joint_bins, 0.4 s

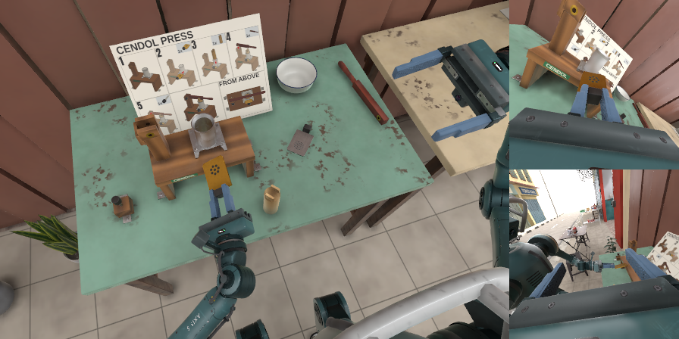R joints 56 44 -1 99 -51 89 -30, 404 -215 478, 2 99 -14, 100 -2 4, 110. L joints 17 31 -48 129 -32 -63 -95, 489 110 174, 99 -10 -13, -4 -91 41, 23. Torso joints 342. Base. Camera 199 117 848, 43 -14 -89, -32 -95 0

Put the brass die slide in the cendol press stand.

128 128 128 128 128 128 128 255 151 124 113 118 139 104 81 0 128 128 128 128
